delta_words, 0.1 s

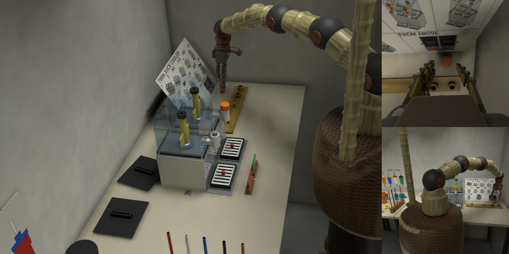R 47 1101 1909, -6 100 1, 28 1 96, 61. Base. Camera 1164, -6 58 81, 100 10 0

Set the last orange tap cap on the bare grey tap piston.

R left 6 down 4 away 7 tipaway 1
